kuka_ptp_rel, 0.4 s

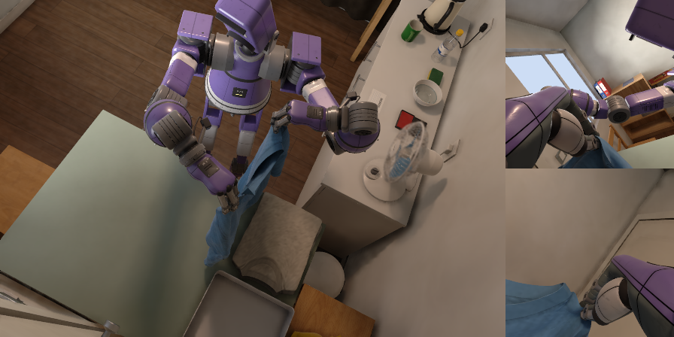R joints 114 7 -25 47 69 -73 -18, 623 -1 1505, 38 45 -81, 52 62 59, 0, tips 14 39 125, 22 48 125, 6 49 126, -12 47 122. L joints 108 27 -22 78 118 -99 -16, 378 90 1503, -1 -51 -86, 2 86 -51, 0, tips 16 -40 125, 21 -51 126, 5 -51 126, -13 -47 122. Torso joints 522. Base. Camera 941 -75 2426, -41 11 -91, -10 98 16

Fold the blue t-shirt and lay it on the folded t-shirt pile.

R: PTP_REL {A1 0.12, A2 -0.25, A3 -0.12, A4 -0.21, A5 -0.11, A6 0.12, A7 0.04}
L: PTP_REL {A1 -0.09, A2 0.21, A3 0.16, A4 -0.08, A5 0.14, A6 -0.15, A7 -0.13}
L: GRIP(0.3)
SET_base({forward -0.3, left -0.8, turn_left 0.00})
